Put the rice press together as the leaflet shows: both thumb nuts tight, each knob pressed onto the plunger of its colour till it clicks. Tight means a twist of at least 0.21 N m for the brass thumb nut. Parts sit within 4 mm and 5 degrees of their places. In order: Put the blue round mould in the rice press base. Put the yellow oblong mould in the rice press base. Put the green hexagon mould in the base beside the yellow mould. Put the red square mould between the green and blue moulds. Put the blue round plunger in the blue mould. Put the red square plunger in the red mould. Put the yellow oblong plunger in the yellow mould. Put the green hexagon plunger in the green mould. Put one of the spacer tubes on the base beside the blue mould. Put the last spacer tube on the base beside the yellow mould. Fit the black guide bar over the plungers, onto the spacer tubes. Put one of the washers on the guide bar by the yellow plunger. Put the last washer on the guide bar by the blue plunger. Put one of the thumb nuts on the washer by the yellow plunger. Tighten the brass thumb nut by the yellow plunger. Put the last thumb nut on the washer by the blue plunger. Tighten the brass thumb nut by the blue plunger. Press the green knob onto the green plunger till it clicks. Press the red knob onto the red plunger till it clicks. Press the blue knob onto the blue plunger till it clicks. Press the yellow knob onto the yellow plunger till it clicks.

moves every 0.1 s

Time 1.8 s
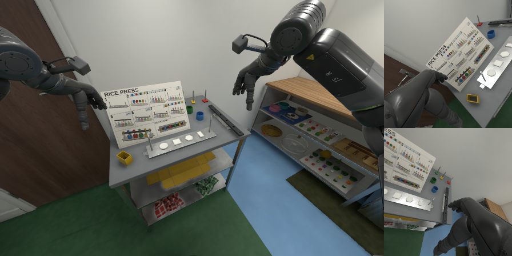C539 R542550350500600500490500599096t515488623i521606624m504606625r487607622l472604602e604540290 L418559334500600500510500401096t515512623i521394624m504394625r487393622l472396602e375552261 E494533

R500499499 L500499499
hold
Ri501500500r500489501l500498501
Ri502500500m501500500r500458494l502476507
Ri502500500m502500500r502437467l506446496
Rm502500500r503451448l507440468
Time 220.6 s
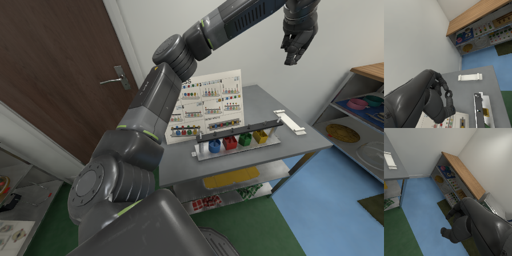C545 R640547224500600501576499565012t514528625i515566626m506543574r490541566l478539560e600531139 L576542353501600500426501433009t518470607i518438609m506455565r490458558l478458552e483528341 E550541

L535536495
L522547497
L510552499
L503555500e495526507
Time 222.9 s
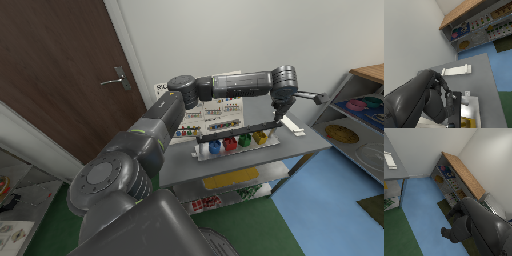C545 R641549224500600501576499565012t514528625i515566626m506543574r490541566l478539560e601532139 L584595352503600500426502433009t518470607i518438609m506455565r490458558l478458552e486554345 E550541

L499506500i501505496r500499499
hold
hold
hold
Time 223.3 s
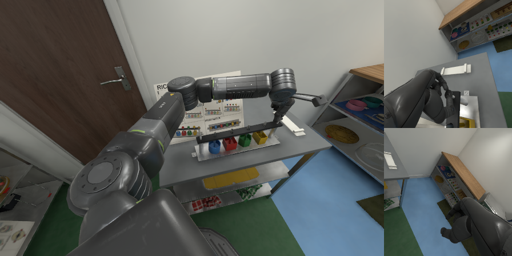C545 R641549224500600501576500565012t514528625i515566626m506543574r490541566l478539560e601532139 L585597352503600500426502433009t518470607i518438607m506455565r490458557l478458552e485555345 E550541

L498504499499500501500
L498509499498500502500
L499511500498500502500e503501499
L499510500498500502500
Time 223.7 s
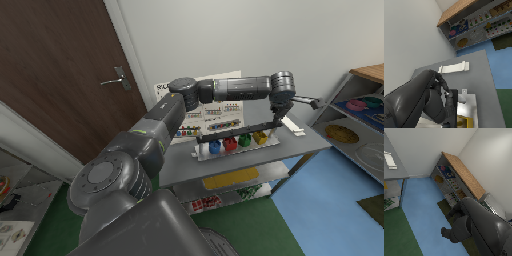C545 R641549224500600501576500565012t514528625i515566626m506543574r490541566l478539560e601532139 L584601352501600497426499433009t518470607i518437607m506455565r490458557l478458552e486556344 E550541

L499508500
L498508500
L499505501
hold
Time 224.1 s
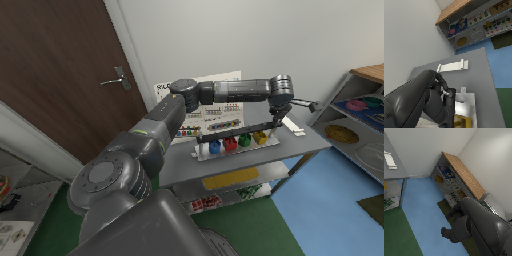C545 R641549224500600501576499565012t514528625i515566626m506543574r490541566l478539560e601532139 L584603352500600496426498433009t518470607i518437607m506455565r490458557l478458552e487557344 E550541

hold
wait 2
Lt500498499i500504499
Lt500499500i500501500
Lt500501500i500499500
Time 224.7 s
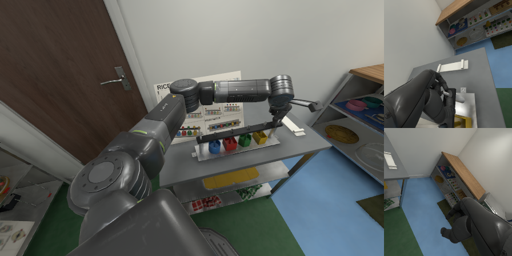C545 R641549224500600501576499565012t514528625i515566626m506543574r490541566l478539560e601532139 L585603352500600497426498433009t518470607i518437608m506455565r490458557l478458552e487557344 E550541

Lt500502500
Lt500503500i500497500
Lt500503500i500496500
Lt499506501i499493501m500500502r500501501l500501501
L498499500t499507501i498492500m500501505r500502503l500502504
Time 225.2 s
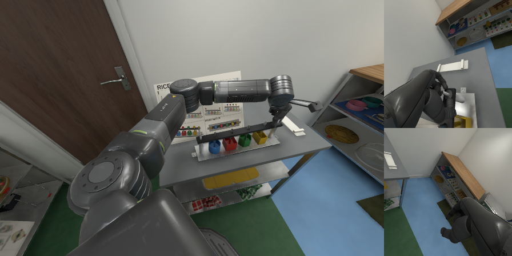C545 R641549224500600501576500565012t514528625i515566626m506543574r490541566l478539560e601532139 L584604352500600497426498433015t517474607i518433607m506455565r490458557l478459552e487557344 E550541

Lt499506500i498493500m500501507r500503504l500500503
Li499495500r500501506l500500503
Li500500501m500500504l500500503
Lt500500499i500501500m500500503r500499504l501502504
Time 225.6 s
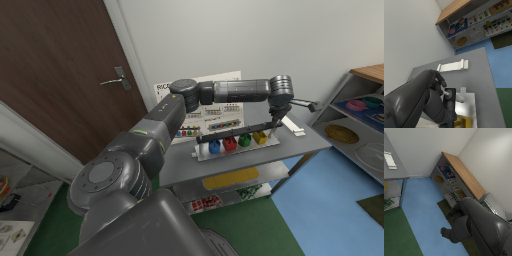C545 R641549224500600501576500565012t514528625i515566626m506543574r490541566l478539560e601532139 L584604352500600496426497433023t516480607i516426607m506456572r490460564l478460557e487557344 E550541

Lt500492498i501508498m500500499r500499501l501501501
Lt501486496i502513495m500500497r500500497l501500498
Lt501486496i502514494r500500497
Lt501491498i502513495m500500497r500500497l501499498
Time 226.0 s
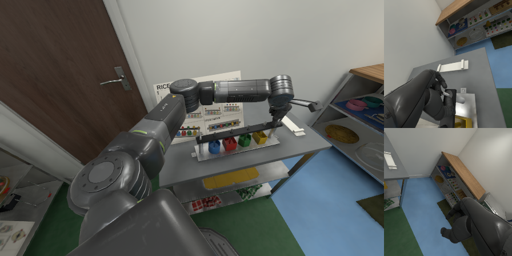C545 R640549224500600500576500565012t514528625i515566626m506543574r490541566l478539560e600532138 L584604352500600497426498433009t517468603i517431607m506456571r490460563l479460556e486557344 E550541

Lt500510503i500498501m500500504r500500502l500500502
Lt499514504m500500502r500499503l500500502
Lt499511503m500500502
L500495500m500500502r500500502l500500501
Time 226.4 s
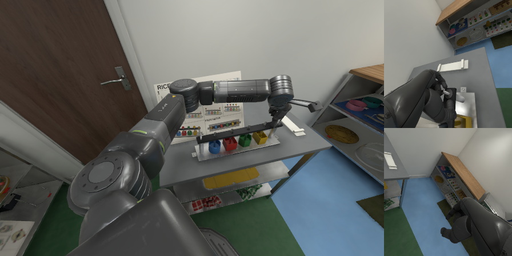C545 R641548224500600501576499565012t514528625i515566626m506543574r490541566l478539560e601532139 L584603352500600497426498433020t517478606i517430607m506457572r490459565l479460558e487557344 E550541

L500482500t500499500m500500502
L499466500500501500500t500499500l500501501
L499451500501506500500
L498443499502510501500e501473499
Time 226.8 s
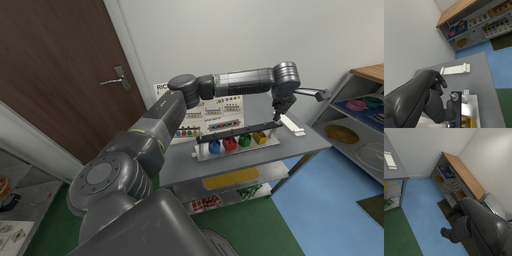C545 R640549224500600500576500565012t514528625i515566626m506543574r490541566l478539560e601532139 L584591352500600497424498435019t517477607i517429608m506457574r490460566l478461559e487552344 E550541

L498442499502512501500e502473498
L497441501502513501500e501474497
L491443504502514501500e498477498
L481447507502514501500e490479500
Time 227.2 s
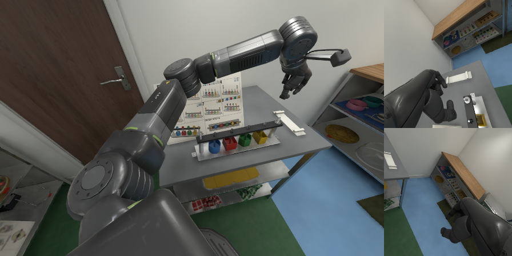C545 R640548224500600501576499565012t514528625i515566626m506543574r490541566l478539560e600532139 L583567352498600500413498451019t517477607i517429608m506457574r490460566l478461559e486540343 E550541

L468456513502512501500
L457466518502510501500
L450482521501507500500
L447491522501505500500
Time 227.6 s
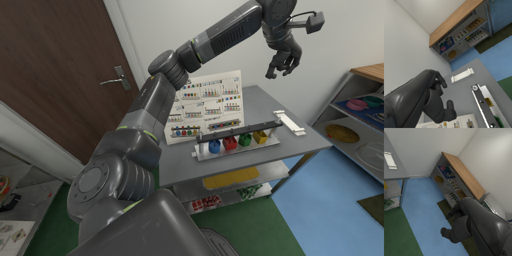C545 R640548224500600501576499565012t514528625i515566626m506543574r490541566l478539560e601532139 L567553359497600504407499464019t517477607i517429608m506457574r490460566l478461559e474537346 E550541

L446497523501505500500e456506506
L446499523501505501500e455507503
L446499523501505500500e456507500
L446499522500505500500
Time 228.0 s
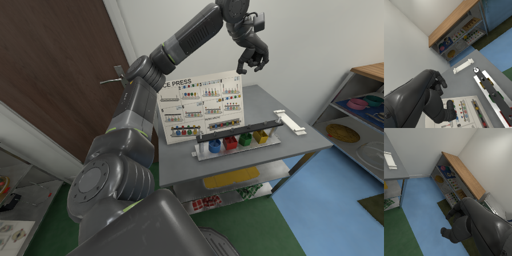C545 R640548224500600500576500565012t514528625i515566626m506543574r490541566l478539560e601531139 L544552368497600506404499471019t517477607i517429608m506457574r490460566l478461559e455540347 E550541

L446499522500505500500
L446501522501505501500
L447499523501505501500
L447498522501505501500
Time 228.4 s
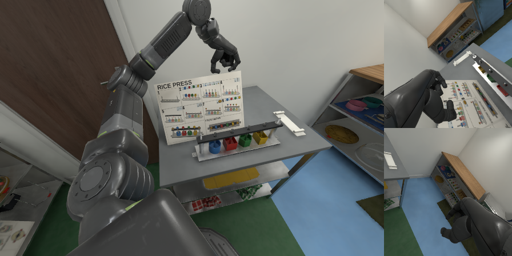C545 R641548224500600500576500565012t514528625i515566626m506543574r490541566l478539560e601532139 L523553378498600507402500478019t517477607i517429608m506457574r490460566l478461559e440544345 E550541

L446499522501505500500
L447499522501505500500
L446499523500504501500
L447499522501504501500
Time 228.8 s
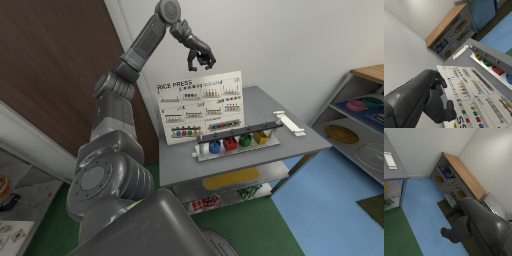C545 R641548224500600501576499565012t514528625i515566626m506543574r490541566l478539560e601532139 L500553387498600508401499485019t517477607i517429608m506457574r490460566l478461559e429547341 E550541

L447499522501505500500
L447499522501505500500
L447499522501505501500
L448502522501505501500
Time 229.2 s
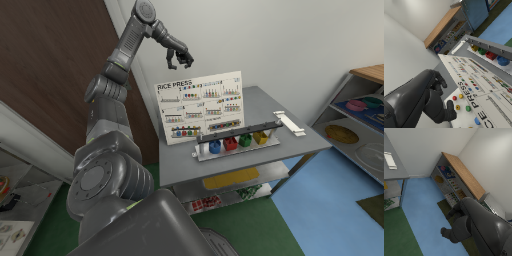C545 R641548224500600501576499565012t514528625i515566626m506543574r490541566l478539560e601532139 L481553396499600509400500491019t517477607i517429608m506457574r490460566l478461559e424547338 E550541

L449509521501506501500
L452519520502506501500
L462532516502508500500
L472544511502509500500
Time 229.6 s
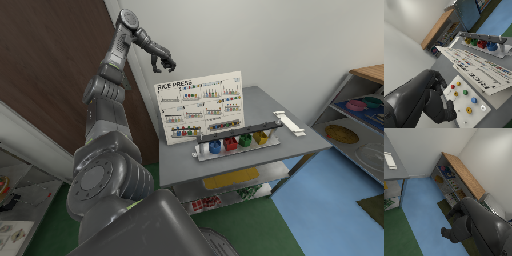C545 R641548224500600501576499565012t514528625i515566626m506543574r490541566l478539560e601532139 L458561405500599511400500502019t517477607i517429608m506457574r490460566l478461559e422548338 E550541

L484551506502509500500
L492555502502509500500
L498556500502509500500
L500556499502508500500
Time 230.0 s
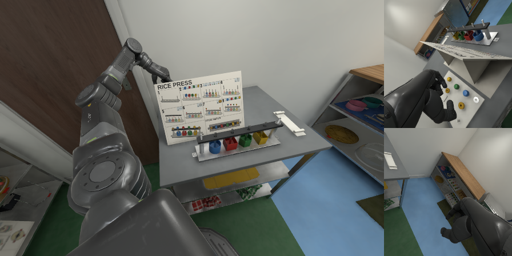C545 R641548224500600500576499565012t514528625i515566626m506543574r490541566l478539560e601532139 L454584407502599514401500515019t517477607i517429608m506457574r490460566l478461559e417552335 E550541

L500556499502508500500
L500556499502508499500
L501555499502508499500
L501550499501507499500e508506505
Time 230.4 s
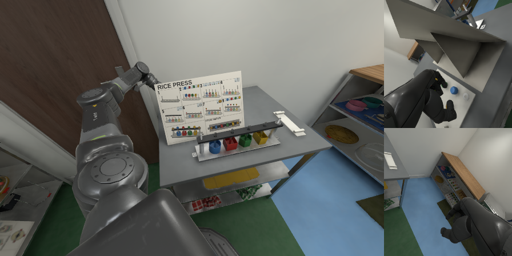C545 R641548224500600500576499565012t514528625i515566626m506543574r490541566l478539560e601532139 L454608407504599516404500526019t517477607i517429608m506457574r490460566l478461559e417555335 E550541

L500541499501504500500
L500526500501502500500
L500514499
hold
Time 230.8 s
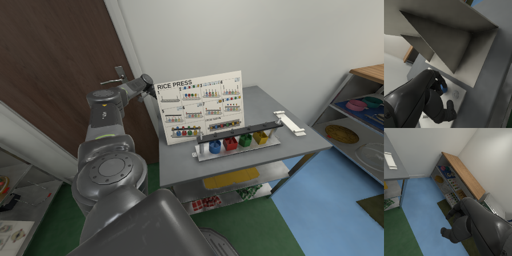C545 R641548224500600500576499565012t514528625i515566626m506543574r490541566l478539560e601532139 L454621407505599516405500531019t517477607i517429608m506457574r490460566l478461559e420557336 E550541

hold
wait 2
L501498499
L502498498
hold
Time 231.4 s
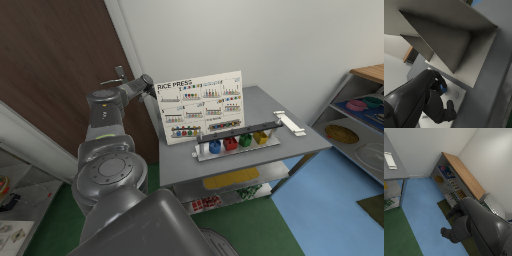C545 R641548224500600500576499565012t514528625i515566626m506543574r490541566l478539560e601532139 L454621407505599516405500530019t517477607i517429608m506457574r490460566l478461559e420557336 E550541

hold
L501503499500505500500
L501508499500509500500
L502512499500507500500
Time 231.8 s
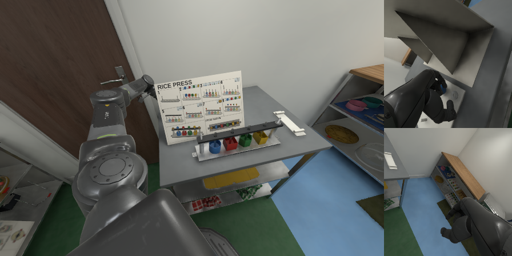C545 R641548224500600500576499565012t514528625i515566626m506543574r490541566l478539560e601532139 L454622407506598516407500536019t517477607i517429608m506457574r490460566l478461559e423558338 E550541

L501513499500503500500
L500512499
L499509499
L501505499
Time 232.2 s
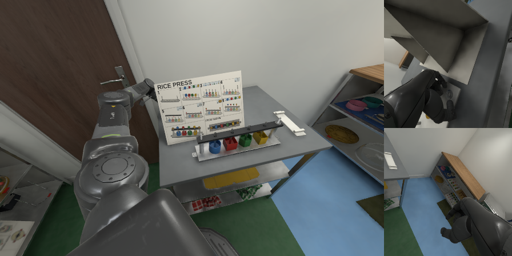C545 R641548224500600500576499565012t514528625i515566626m506543574r490541566l478539560e601532139 L454628407507598516408500539019t517477607i517429607m506457574r490460566l478461559e425561339 E550541

hold
L500500499t500501500i499498501
Lt501497500i500502501
Lt501495500i500504501
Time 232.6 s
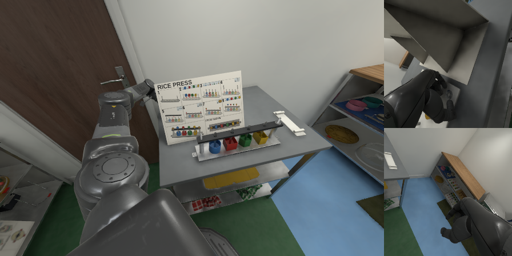C545 R641548224500600500576499565012t514528625i515566626m506543574r490541566l478539560e601532139 L455628407507598516408501539018t517476607i517431607m506457574r490460566l478461559e425561339 E550541

hold
Lt500497500i500504501
Lt500498500i500504501
Lt500498500i500505501
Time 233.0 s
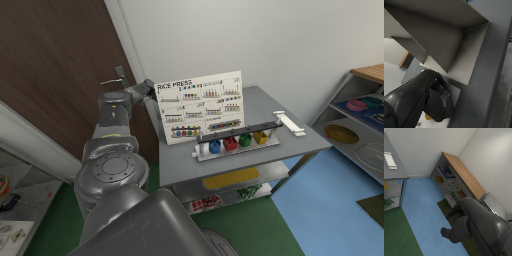C545 R641548224500600501576499565012t514528625i515566626m506543574r490541566l478539560e601532139 L455628407507598516408501539010t517471607i518436607m506457574r490460566l478461559e425561339 E550541

Lt500498500i500505501
Lt500497500i500505500
Lt500500499i500501499
Lt501498498i501503498m500500498r500500498l501500499
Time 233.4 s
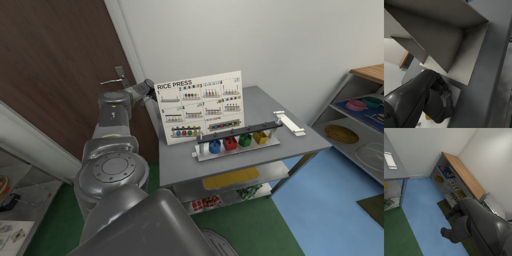C545 R641548224500600501576499565012t514528625i515566626m506543574r490541566l478539560e601532139 L455628407507598516408501539009t517471607i518438608m506457574r490460566l478461559e425561339 E550541

Lt501497498m500500497r500500497l501500497
L499497499t501496498i501504499m500500497r500500497
L500494499m500500497r500500497l501500497
L500491499m500500497r500500497
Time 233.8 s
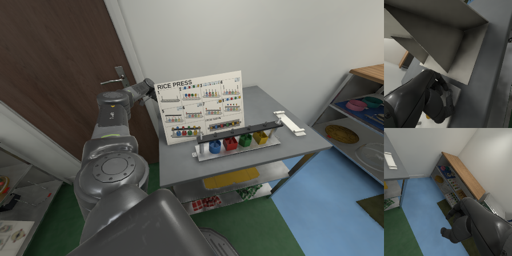C545 R641548224500600500576499565012t514528625i515566626m506543574r490541566l478539560e601532139 L454627406507599516408500539005t518468605i519441607m506457570r490460562l479461556e425560339 E550541

L501490499t500497499i500504499m500500497r500500497l500500498
L500487500t500498500i500502500m500500497r500500497l500499498
L500486500t499500502i499500502m500500506r500500505l500500505
L500490499t499497502i500503502
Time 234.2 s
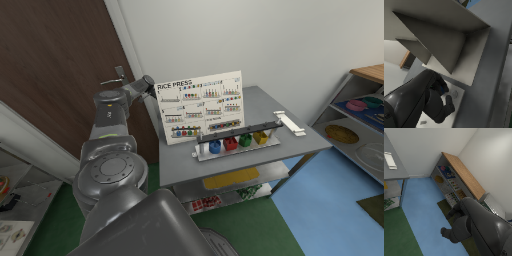C545 R641548224500600500576499565012t514528625i515566626m506543574r490541566l478539560e601532139 L454623407507598516408500539002t518466605i519443607m506457569r490460561l479461555e423559338 E550541

Lt499496501i500504501
Lt500496500i501505500
Lt501496500i501504500
Lt501501500i500499500
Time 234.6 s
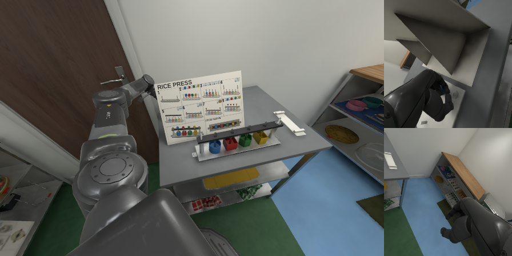C545 R641548224500600500576499565012t514528625i515566626m506543574r490541566l478539560e601532139 L454622406507598516408500539000t518462607i519448608m506457574r490460566l479461560e423559338 E550541

Lt500507500i498490499
Lt499513500i498484499
Lt499513500i498485500
Lt499509500
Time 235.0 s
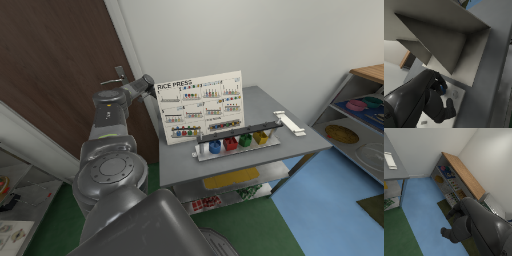C545 R641548224500600500576499565012t514528625i515566626m506543574r490541566l478539560e601532139 L454622406507598516408500539016t517475606i517431608m506457575r490460566l479461560e423559338 E550541

hold
hold
L501502499498499501500i500499500
L501506498494497503500
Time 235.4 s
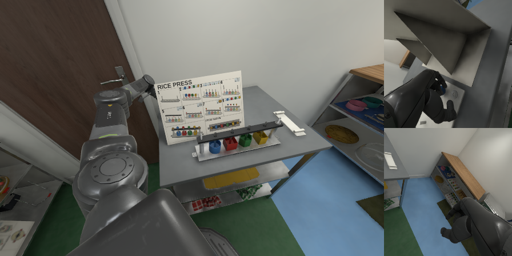C545 R641548224500600500576499565012t514528625i515566626m506543574r490541566l478539560e601532139 L455623406506599514407500538020t517477607i517429608m506457575r490460566l479461560e424559338 E550541

L501509498492495503500
L501510499493495503500
L501509499495497502500
L501509499
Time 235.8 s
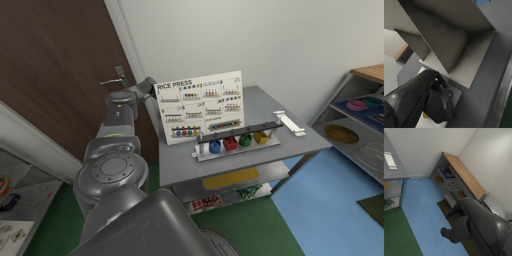C545 R641548224500600500576499565012t514528625i515566626m506543574r490541566l478539560e601532139 L455627406502600505406500533020t517477606i517428608m506457575r490460566l479461560e430562341 E550541

L500506499
Lt500499500i500501500
Lt501495500i501505500
hold
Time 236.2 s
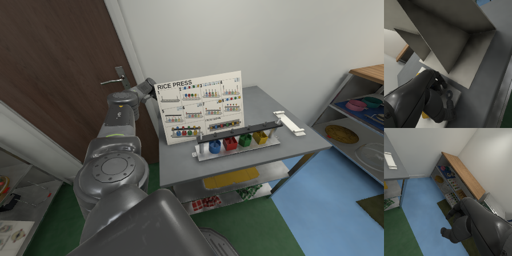C545 R641548224500600501576499565012t514528625i515566626m506543574r490541566l478539560e601532139 L455628406503600505405501533016t517475607i517431608m506457575r491460566l479461560e431563342 E550541

Li500505500
Li500505500
Lt500499500i500505500
Lt500498500i501505500
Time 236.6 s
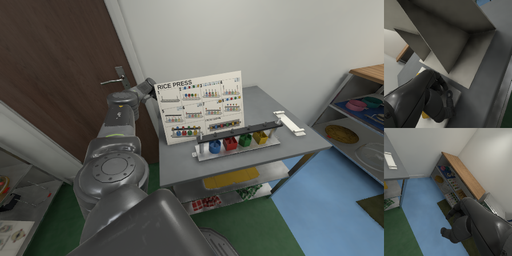C545 R641548224500600501576499565012t514528625i515566626m506543574r490541566l478539560e601532139 L455628406503600505405501533011t518472607i518437608m506457575r490460566l479461560e431563342 E550541

Lt500497500i501505500
Lt500496500i501505500
Lt500496500i500505500
Lt500496500i500500499
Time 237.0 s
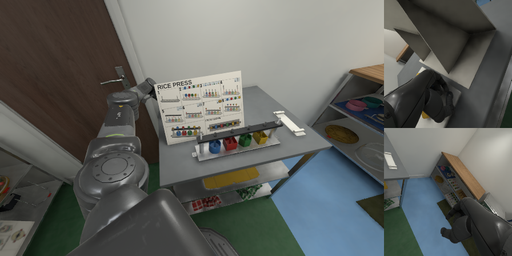C545 R641548224500600501576499565012t514528625i515566626m506543574r490541566l478539560e601532139 L455628406503600505405501533004t517468607i519442608m506457575r490460566l479461560e431563342 E550541

Lt500497500
Lt500497500i500499500
Lt500497500
Lt500497500
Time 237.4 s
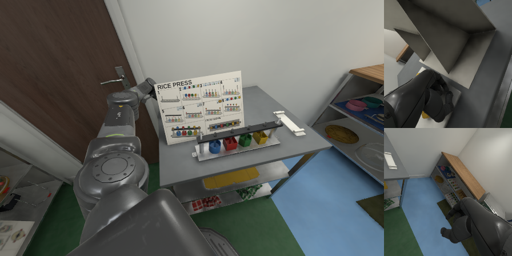C545 R641548224500600501576499565012t514528625i515566626m506543574r490541566l478539560e601532139 L455628406503600505405501533000t517464607i518441608m506457575r490460566l479461560e431563341 E550541

Lt500497500
Lt500497500
hold
Lt500497500
Lt500497500
Lt500501500i500501500
Lt500500498i500503498m500500498r500500499l500500499
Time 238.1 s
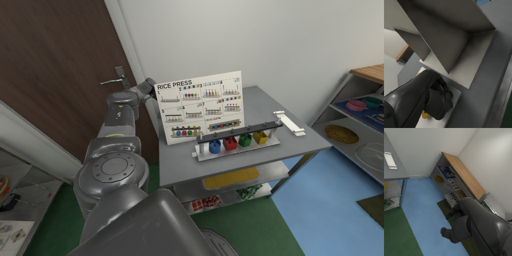C545 R641548224500600501576499565012t514528625i515566626m506543574r490541566l478539560e601532139 L455628406503600505405501533000t518459607i518442608m506457575r490460566l479461560e431563341 E550541

Lt501499498i501504498m500500497r500500497l500500497
L500500500t501497498i501504498m500500497
L499497500m500500497r500500497l501500497
L499494500i500501500m500500497r500500497l501499498
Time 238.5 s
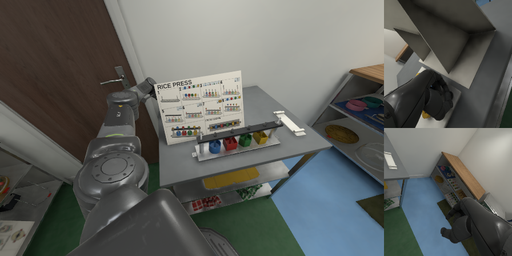C545 R641548224500600500576499565012t514528625i515566626m506543574r490541566l478539560e601532139 L455627406502600505406500533000t518458605i519445606m507456570r491460562l479461556e431562341 E550541

L500490499i500501500m500500497l501499498
L501487499m500500497r499500497l500500498
L500486499t500499500m500500497l500500498
L500489499t500500501i500500501m500499498r500499499l500499499
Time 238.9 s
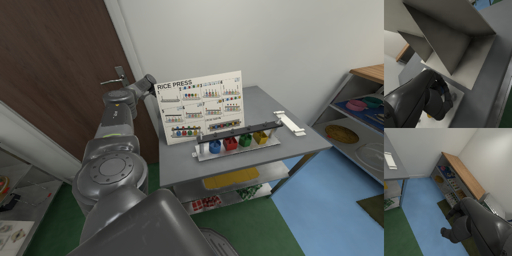C545 R641548224500600500576499565012t514528625i515566626m506543574r490541566l478539560e601532139 L454623406502600505405500533000t518458605i519445607m507456566r490460559l479460554e429561341 E550541

Lm500499500r500498500l500499500
Lt500499500i500501500m500500501l500500501
Lt500497499i500503499l501500500
Lm500500499r500499499l500500499
Lt500498499i500502499
Lt500505501i500496500m500500502r500501501l500500501
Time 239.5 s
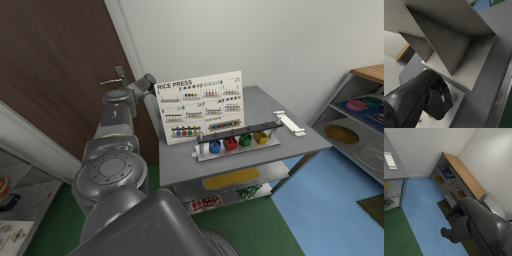C545 R641548224500600500576499565012t514528625i515566626m506543574r490541566l478539560e601532139 L454622406502600505406500533000t518458606i519446607m507456566r490458559l478459553e429560341 E550541

Lt499512501i498488500m500500502r500502504l500500503
Lt499517501i498484500m500502505r500501503l500501503
Lt499513499m500500506r500500502
Lt499509500i499494500r500500502l500500502
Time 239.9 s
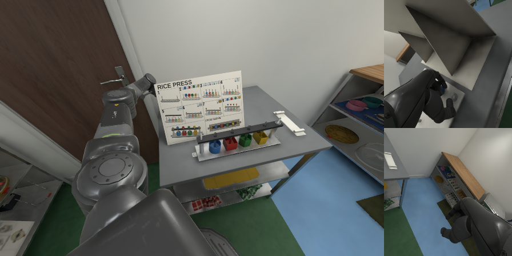C545 R641548224500600500576499565012t514528625i515566626m506543574r490541566l478539560e601532139 L455622406502600505406500533016t517474606i517430607m507457572r490459562l478460556e429560341 E550541

Ll500500502
Lr500500502
L500500499t500501500r500500502l501500501
L500505499r500500502l501500501
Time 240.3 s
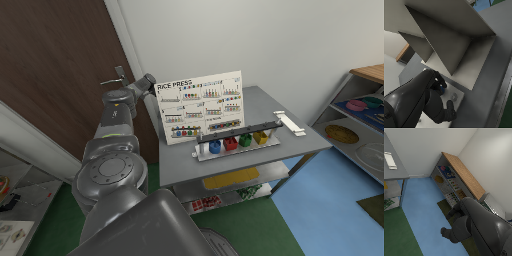C545 R641548224500600500576499565012t514528625i515566626m506543574r490541566l478539560e601532139 L454622406502600505406500533020t516477607i517429607m507456574r490460565l478460558e429560341 E550541

L499510500
L499512500l500501501
L499511500
L499509500
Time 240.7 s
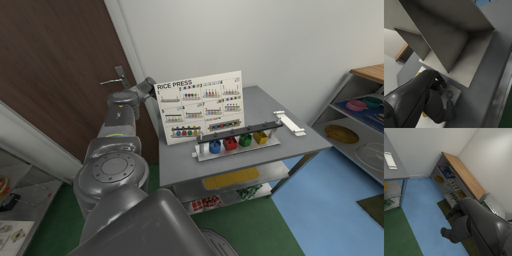C545 R641548224500600500576499565012t514528625i515566626m506543574r490541566l478539560e601532139 L454627406502600505405501533020t516477606i517429607m507456574r490460566l479461560e431563341 E550541

L500506499
hold
L500505499500500502500
Lr499500501
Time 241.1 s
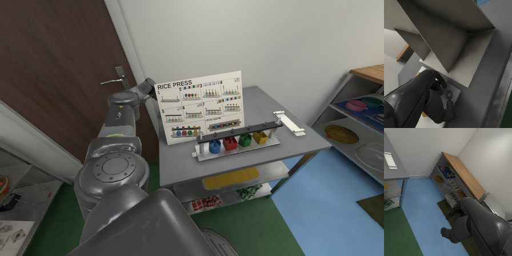C545 R641548224500600501576499565012t514528625i515566626m506543574r490541566l478539560e601532139 L454628406503600506405501532020t516477606i517429607m507456574r490460566l479461560e431563342 E550541

hold
L500504499
L500501499
L500496499t500501500i500499500
L500495499503503500500t500502500i500498500
